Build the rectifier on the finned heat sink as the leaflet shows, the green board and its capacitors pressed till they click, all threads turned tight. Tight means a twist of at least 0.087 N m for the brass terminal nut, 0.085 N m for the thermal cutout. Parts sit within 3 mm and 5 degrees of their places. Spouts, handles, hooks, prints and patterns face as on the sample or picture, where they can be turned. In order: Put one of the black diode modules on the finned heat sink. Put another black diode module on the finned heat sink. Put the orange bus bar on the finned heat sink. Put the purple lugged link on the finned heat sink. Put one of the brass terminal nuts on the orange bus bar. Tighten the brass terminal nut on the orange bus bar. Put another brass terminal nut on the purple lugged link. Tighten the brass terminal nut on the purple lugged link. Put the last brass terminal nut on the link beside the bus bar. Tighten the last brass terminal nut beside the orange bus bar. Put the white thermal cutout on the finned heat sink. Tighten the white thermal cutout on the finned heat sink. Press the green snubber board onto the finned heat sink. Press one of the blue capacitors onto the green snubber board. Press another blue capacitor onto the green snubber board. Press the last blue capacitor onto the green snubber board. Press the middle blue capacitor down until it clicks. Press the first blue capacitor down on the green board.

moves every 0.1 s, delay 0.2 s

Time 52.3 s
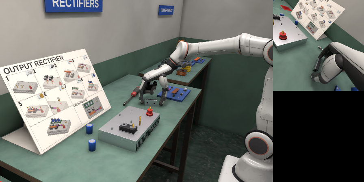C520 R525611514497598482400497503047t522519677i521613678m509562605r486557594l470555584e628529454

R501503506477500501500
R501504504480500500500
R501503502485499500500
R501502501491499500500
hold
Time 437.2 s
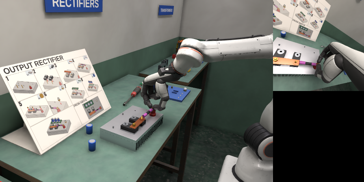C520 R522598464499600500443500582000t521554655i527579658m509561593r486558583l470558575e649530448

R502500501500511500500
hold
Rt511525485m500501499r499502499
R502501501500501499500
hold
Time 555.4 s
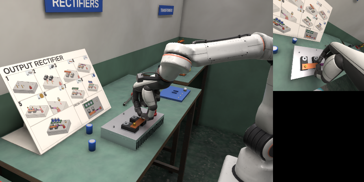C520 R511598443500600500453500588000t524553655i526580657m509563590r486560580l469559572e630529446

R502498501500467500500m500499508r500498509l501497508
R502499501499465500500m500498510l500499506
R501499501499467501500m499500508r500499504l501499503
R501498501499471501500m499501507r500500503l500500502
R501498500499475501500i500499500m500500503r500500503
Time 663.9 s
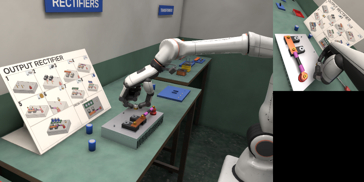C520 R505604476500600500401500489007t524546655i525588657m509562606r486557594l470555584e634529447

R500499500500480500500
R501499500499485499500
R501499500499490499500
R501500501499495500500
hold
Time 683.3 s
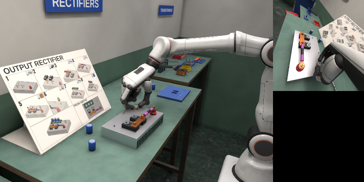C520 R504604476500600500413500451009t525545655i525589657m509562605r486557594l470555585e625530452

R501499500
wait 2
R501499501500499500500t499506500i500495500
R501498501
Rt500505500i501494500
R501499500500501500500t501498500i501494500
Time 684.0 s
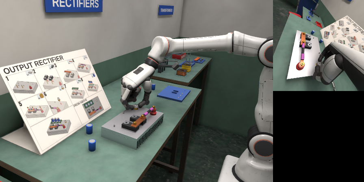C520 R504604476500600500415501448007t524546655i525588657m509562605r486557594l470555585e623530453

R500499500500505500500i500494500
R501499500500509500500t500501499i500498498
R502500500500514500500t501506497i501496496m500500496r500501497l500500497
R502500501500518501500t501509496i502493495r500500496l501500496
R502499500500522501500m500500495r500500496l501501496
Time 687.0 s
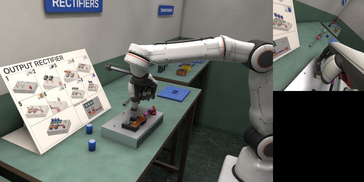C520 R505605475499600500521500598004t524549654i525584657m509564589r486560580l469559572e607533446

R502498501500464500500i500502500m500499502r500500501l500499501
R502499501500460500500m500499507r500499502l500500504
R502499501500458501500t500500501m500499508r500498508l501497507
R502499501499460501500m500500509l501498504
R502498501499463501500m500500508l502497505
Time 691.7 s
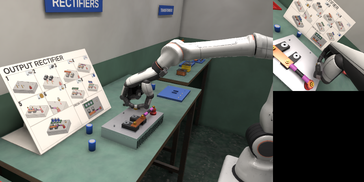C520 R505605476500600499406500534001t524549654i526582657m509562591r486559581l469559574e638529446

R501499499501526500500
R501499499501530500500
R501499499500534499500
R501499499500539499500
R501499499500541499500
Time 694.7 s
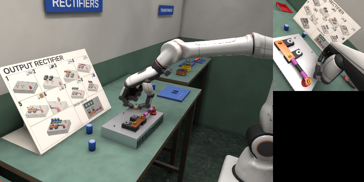C520 R505605476501600500401501512006t524547654i525587657m509562605r486557593l469556585e637529446

R500500500499479500500
R500500500500477500500i500501500
R501500501499478500500
R501499501499480500500
R501499500499485500500
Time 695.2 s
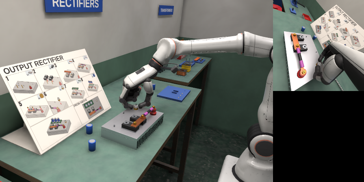C520 R504604476500600501404501472009t524545654i525588657m509562605r486557594l470555585e630529449

R501499500499489499500
hold
R501500501500499500500
hold
R501499500500500500500
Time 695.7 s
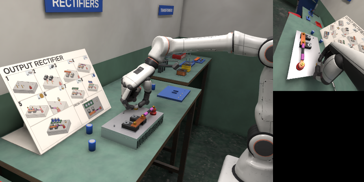C520 R505604476500600500414500449009t524545654i525588657m509562605r486557594l470555585e623530452

hold
hold
R501499500500499500500t500503500i500497500
R500499500500498500500t500506500i500495500
R500499500500500500500t500505500i500495500
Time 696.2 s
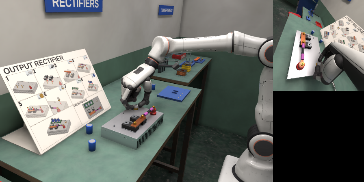C520 R505604476500600500414500449009t524545654i525588657m509562605r486557594l470555585e623530452

R501500500500502500500t500499500i501494499
R501500500500505500500i501494500
R500499500500509500500t500499500i500499500
R501499500500514500500t501504499i500498498m500500499r500500499l500500499
R502500501500518501500t501508497i501495496m500499495r500500496l500500496
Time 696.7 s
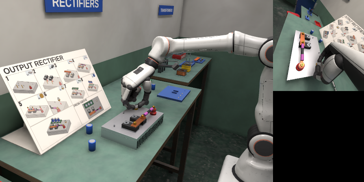C520 R504604476501600500412501452003t524547654i526582657m509562605r486557594l470555585e624530452

R502499501500521501500t501509496i501493496l501501496
R502499500501523501500m500500495r500500496l501501496
R501499500501522501500t501509497i501491497m500500495r500500496l501501496
R501499500500521500500r500500496
R501499500500520500500m500500496r499501496l500501497
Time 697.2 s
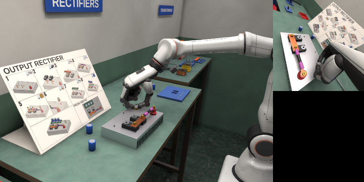C520 R505605476500600500401500487001t524549654i526582656m509562599r486557589l470556580e632529448

R501499500501519500500m500500496r499501496l500501497
R501500500501519500500
R501500500501519500500i502492495m500500496r500501496l500501497
R501499500500520500500
R502499500500520500500m500501497r500502498l500501498
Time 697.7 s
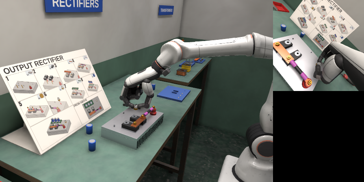C520 R505604476500600500403500524001t524549655i526581657m509562593r486558583l470558575e637529446

R501500499500521500500
R501499499500523500500m500502499r499502499l500501499
R501499500500526500500
R501499500500529499500
R500499499500534499500
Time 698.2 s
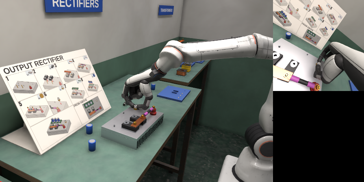C520 R505605476499600499420500561002t524550655i526582657m509563589r486560580l469559572e638529447

R500499499500539499500
R500499499500542499500
R500499499500541499500
R500499499500537499500
R500499499499531499500t502506497i501493497r500501499
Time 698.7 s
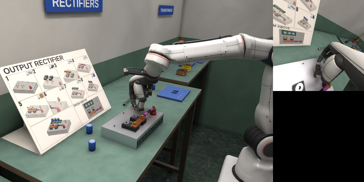C520 R505605476499600500478500597002t524550655i526582657m509564589r485560580l468560572e624530447

R500499499499524499500t500502499i500498499r500501500
R500500499499516498500t500499500i500501500r500499500
R500500499499503498500t500498500r500499500
R501500500499490499500t500497500i500502499
R502499501500479499500t500497500i500502499
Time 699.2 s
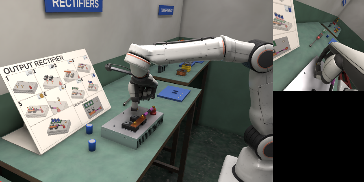C520 R505605475499600500522500597003t523549655i526583657m509564589r486560580l468560572e607533446

R502499501500472500500i500502500
R502499500500465500500i500502500m500499505r500499502l501498503
R502498501500460500500t501500500m500499508r500498509l500498505
R502498501499458501500i499501500m500499508l501497508
R502499500499460501500i499500500m500500508r500499505l501499505
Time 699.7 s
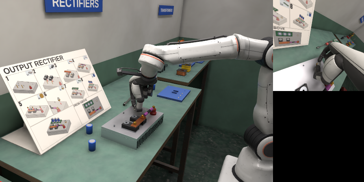C520 R505605476501600500474500596007t524546655i526586657m509563592r486559581l469558574e619530447

R501499500500464502500m500499507r500500503l500501504
R501499501500468502500m500500503r500500503l501500502
R502499501499472501500m499500503r500500503l500500502
R501499501499476501500m499500503r500500503l501499502
R500498501500478501500r500500503
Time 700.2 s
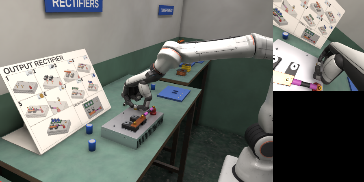C520 R505605476501600500419501558007t524546655i525587657m509562602r486557590l469557582e636529447

R501499501500479501500l501499501
R501499500499481501500l501499501
R501499501499481501500
R500499501499481501500l500500501
R500500501499481500500
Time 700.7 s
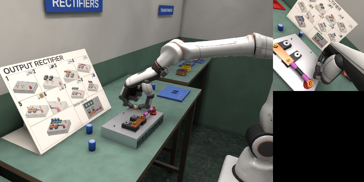C520 R505605476501600501403501523007t524546655i525587657m509561605r486557594l470556584e638529446

R500500500499480500500
R501499500499479500500t500498500i500501500
R501499501499478500500
R500499501499478500500
R500500500499478500500
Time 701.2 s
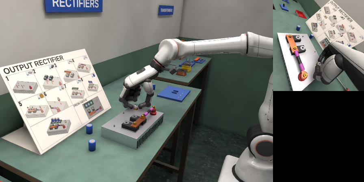C520 R505605476500600501401501485008t524545655i525588657m509562605r486557594l470556585e633529448

R501500500499480500500
R501500500499485500500
R501499501499489499500
R501499500500494499500
R500500500
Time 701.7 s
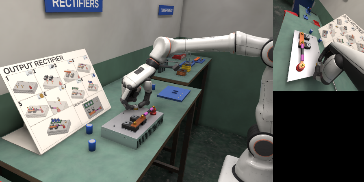C520 R504605476500600500412500452009t524545655i525588657m508562605r486557594l470556585e625530452

hold
hold
hold
R501499500499499500500t500506500i500495500
hold
Ri500494500
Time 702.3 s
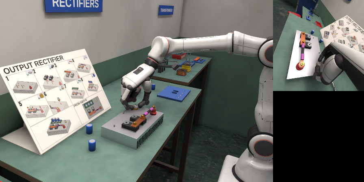C520 R504605476500600500414501449009t524545655i525588657m508562605r486557594l470556585e623530453

R501499500500501500500t500498500i501494500
R501500500500505500500i501494500
R501500500501509500500t500500499i500498498
R502500500501514500500t501505498i501496497m500500497r500500497l501500498
R502500500500518501500t501509496i501493495m500500495r500500496l501501496
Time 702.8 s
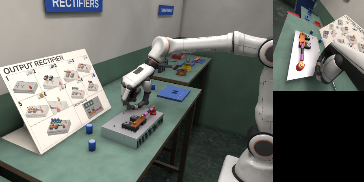C520 R504605476501600500412500452003t524547655i526582658m508562605r486557594l470556585e623530452

R502499500500521501500i501492496r500500496
R501498500500523501500t501509497i501491496m500500495r500500496l501501496
R501498500501523500500t501508497m500500496r500500496l501501497
R502499500501522500500m500500496r500501496l500501497
R502499500501520501500m500500496r500501496l500500497
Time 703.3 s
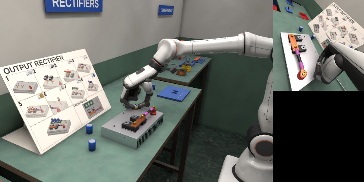C520 R504605476501600499401500487001t524549654i526581657m509562599r486557588l470557580e631529448

R502499500501519501500m500500496r500501496l500501497
R502499500501519500500m500500496r500501496l500501497
R501499500500519500500m500501496r499501496l500501497
R501499500500520500500
R502499500501520500500m500502498r499502498l500501498
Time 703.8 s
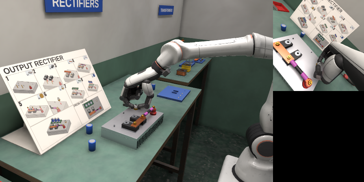C520 R505605476500600500403500524001t524549654i526581657m509562592r486559582l469559575e637529446

R502499500501521500500
R501499500500523500500
R501499499500526499500
R501499499500529499500
R501499499500535500500
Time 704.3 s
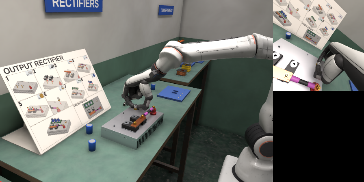C520 R505605476500600499420500560002t524549654i526582657m509564589r485560580l469560572e637529447

R501499499501539500500
R501499499501542499500
R501499499500541499500
R500499498500537499500
R500499498500532499500t501506497i501493496
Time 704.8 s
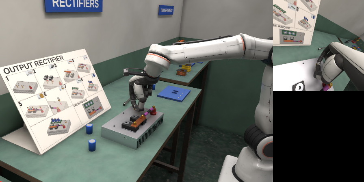C520 R505605476499600500477500597002t524549654i526582657m509564589r485560580l469560572e624530447

R500499499499525499500t501502499i501497499
R500499499499516499500t500499500i500500499
R500499499500503499500t500498500i500501500
R501499499500490499500t500497500i500501499
R502499500500479499500t500497500i500502499
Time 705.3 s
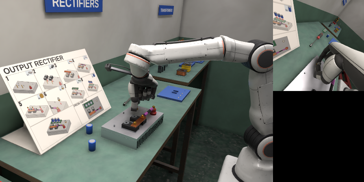C520 R505605475499600500522500597003t524549654i525583658m509564589r485560580l469560572e607533446

R502499501500472500500
R502499501500465500500
R502499501500460500500i499502500m500499503r500499502l500499502
R501498501500459501500t501501500i500501500m500499507r501497504l500500504
R501498501500460502500m500498510r501498508l500497506
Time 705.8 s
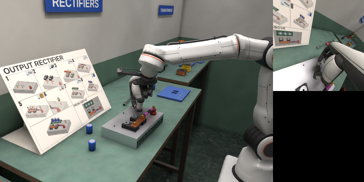C520 R505605475501600500473500596007t524546654i525586657m509564589r485560580l469560572e619530447

R501498501500464502500m500499510r500499506l502496506
R502499501500468501500m500499507r500499504l501498506
R501499501499472501500m500500503r500500503l501499505
R501499501499476501500m500500503r500500503l501500503
R501498501499479502500r500500503l501500502
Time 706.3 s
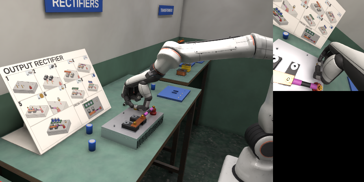C520 R505605475502600500419501558006t525547654i525587657m509561602r486557588l469556581e636529447

R501499501500480501500r500500503
R501499502500480501500r500500503l500500501
R500499501499481501500
R501499501499481500500
R501500500499481500500
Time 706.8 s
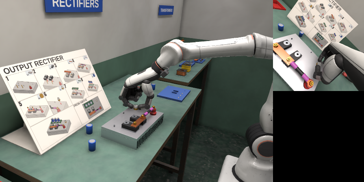C520 R505605476501600501402500522006t525547654i525587657m509561605r486557593l470556584e638529446

R500499500499481501500
R500499501499480500500t500498501i500502500
R501500501499478500500
R501500501499478500500t500498500
R501499501499479500500m500500501
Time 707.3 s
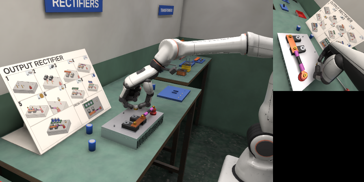C520 R505605476500600501401500485007t525546655i525588657m509561605r486557594l470556584e633529448

R500499500500480499500
R500500500500484499500
R501500501499489500500
R501500501499495500500
R501500500
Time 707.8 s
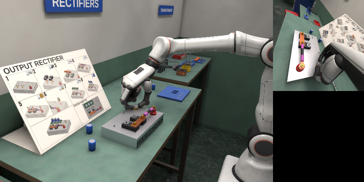C520 R504605476500600501413500451009t525545654i525589657m509561606r486557594l470556584e625530452

hold
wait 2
R501499500500499500500t500505500i500495500
R501499500500498500500
R501499500500499500500i500495500
R501499500500502500500t500498500i501494500
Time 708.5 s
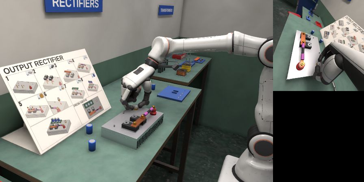C520 R504605476500600500414500449007t525546654i525588657m509561606r486557594l470556584e623530453

R501499500500506500500
R501499500500509500500t500499500i500499499
R502500500500514500500t500504499i500497497m500500498r500500498l500500499
R502500500500518500500m500500496r499500496l500500497
R502499501500522501500t500505498i500495498m500499495r500500496l501500496
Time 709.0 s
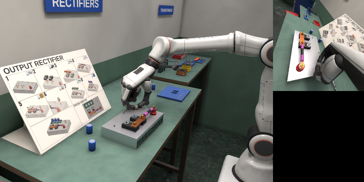C520 R504605476501600500411501455004t525547654i526582658m509561606r486557594l470556584e625530452

R501499501501523501500i501495498m500500495r500500496l501501496
R502499501501523501500t501505499i501494498m500500495r500501496l501501496
R502499500501522501500t501505498m500500496r500501496l500501497
R502499500501520500500t501506498i501493497m500500496r500501496l500501497
R501499501500519500500i502492496m500501496l500501497
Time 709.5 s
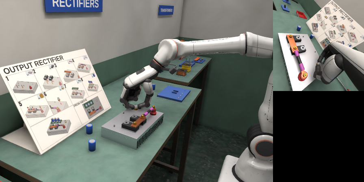C520 R505605476501600499400501492001t524549654i526582657m509561599r486557588l470557579e633529447

R501499501500519500500t501507497i502491496r499501497l500501497
R502499501501520500500m500501497r499501497
R502499500501520500500t501508496i501491495m500501497l500501498
R502499500501520500500m500501497r500502498l500501498
R502499500500519500500
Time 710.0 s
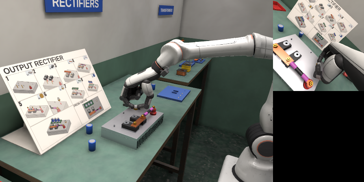C520 R505605476500600499404501529001t525549654i526582657m509562593r486559582l469558575e638529446

R502499500500517500500t500506498i501493497r500501499
R502499500500514500500t500502499i500497499r500499500l500500501
R502499500501509499500t500499500i500501500m500500501r500499501
R502499500500502499500t500498500
R501500500500494499500t500497500i500502500
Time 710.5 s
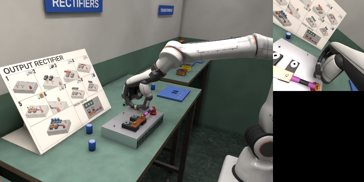C520 R505605476499600499419500559002t525550654i526582657m509563590r486560581l469559573e637529447

R501500501500488500500t500497500i500502500
R501499500500485500500t500499500
R501499501500482500500i500502500
R500499501500481500500i500502499m500499506r500499503l500499502
R501500501499481501500m500500508r500499505l502496505
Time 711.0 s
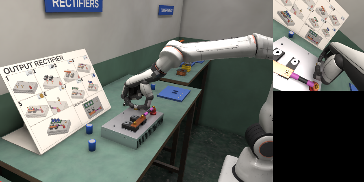C520 R505605476501600500413501549007t525546654i526585657m509563591r486559582l468559574e638529447

R501500500499481501500m500500509r500499505l501498504
R501499500499482500500m500499508
R500499501500482500500t500498500i499501500m500500503r500500503l500500502
R500499501500481501500m500500503r500500503l501500502
R500499500499481501500m499500502r500500503l501500502
